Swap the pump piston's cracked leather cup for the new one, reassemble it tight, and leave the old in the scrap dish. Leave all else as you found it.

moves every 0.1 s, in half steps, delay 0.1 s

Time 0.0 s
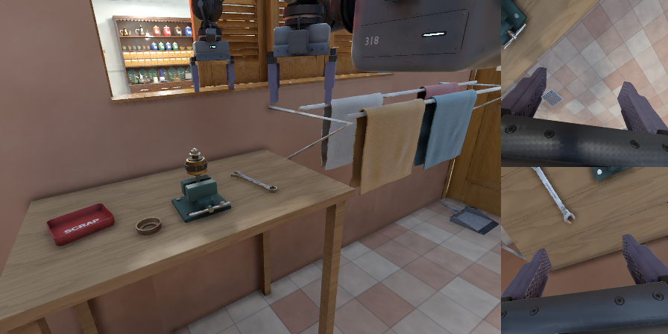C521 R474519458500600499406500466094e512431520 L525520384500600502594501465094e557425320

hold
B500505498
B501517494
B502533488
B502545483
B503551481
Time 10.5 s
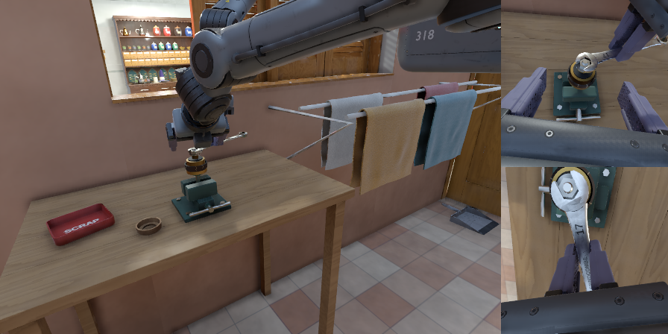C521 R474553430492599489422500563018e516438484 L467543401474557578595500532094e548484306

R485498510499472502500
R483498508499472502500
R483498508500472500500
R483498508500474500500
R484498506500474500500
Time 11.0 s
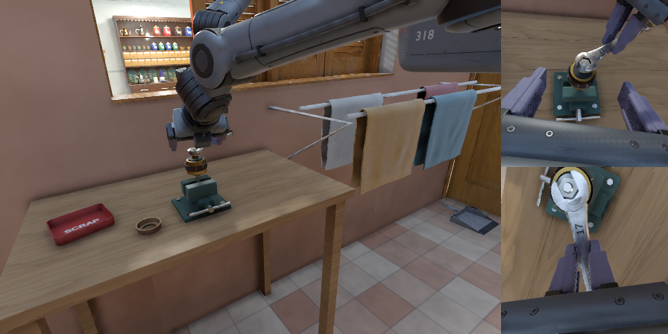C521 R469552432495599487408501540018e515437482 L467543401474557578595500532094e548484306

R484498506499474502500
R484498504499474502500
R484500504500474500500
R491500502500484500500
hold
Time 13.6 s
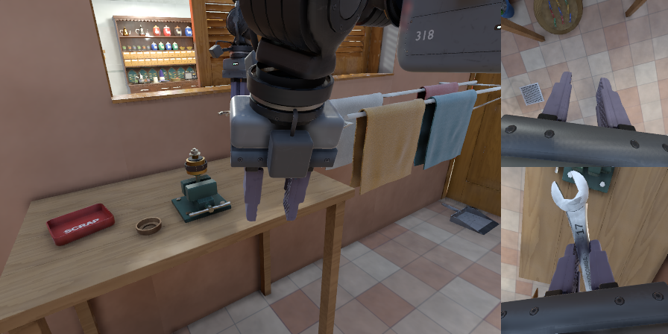C521 R493531442492599489418500558018e541430501 L507541312492597524600507505035e577446263

L549498389476510491500
L546496391475510493500
L540496405479508494500
L531498430483506495500
L519498457488504497500
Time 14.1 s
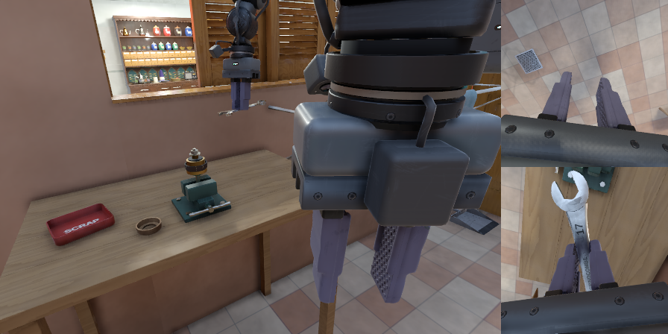C521 R493531441492599489418500558018e541430501 L519540283499600503600501496035e585440259

L507498483
hold
hold
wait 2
B500499499
B500498490
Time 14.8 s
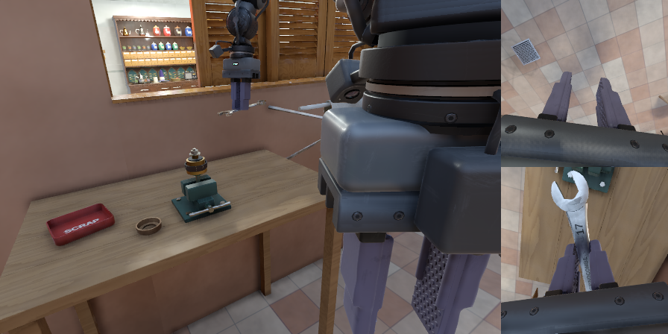C521 R493531442492599489418500558018e541430501 L521540280500600500600500495035e585439259

B501496473
L499502502 B501493456
B502491445
B502490443
B501491450
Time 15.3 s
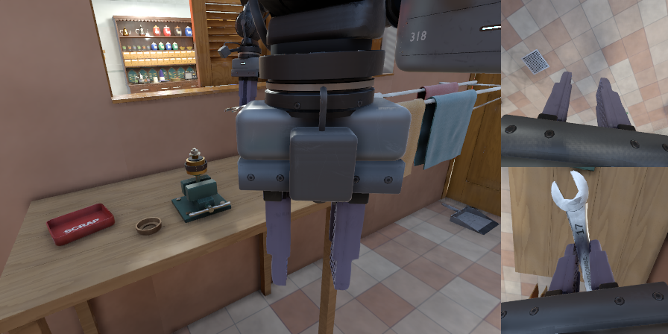C521 R500531461490599490428500569018e559430515 L505540297500600500598500480035e563439268

B501494464
B501497482
B501498489
B501497479
B502494461
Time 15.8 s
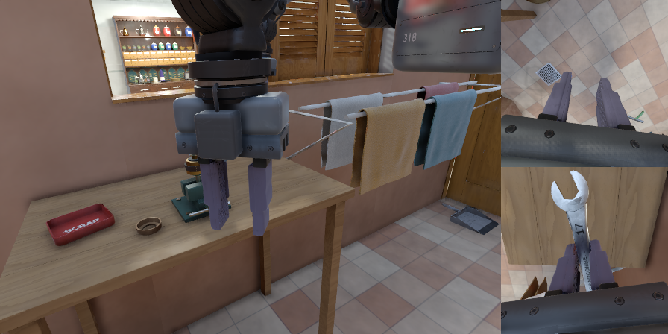C521 R507532474489599491435500576018e570430521 L495540311500600500595500470035e550439276

B503492447
B504491443
B504491447
B503493459
B501497477
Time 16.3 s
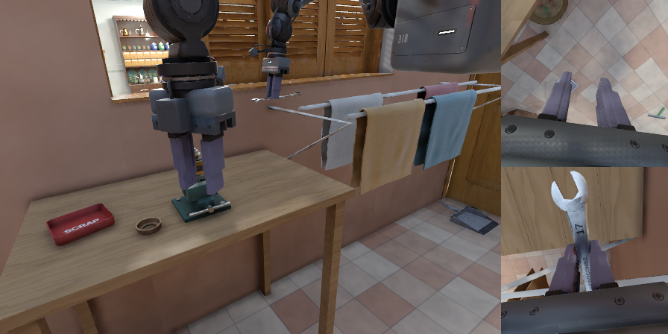C521 R523531497488599494451500587018e594430531 L479540339500600500588500452035e527439294

B501499489
B502498483
B503495465
B505492449
B506492443
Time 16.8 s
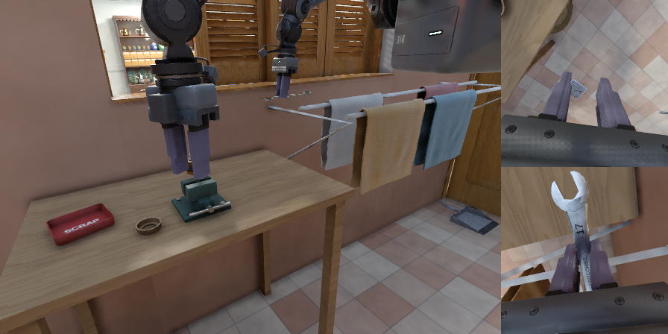C521 R535531509487599495462500593018e608430534 L472540358500600500581500442035e515439305

B505493447
B504494458
B503496475
B501498488
B502498484
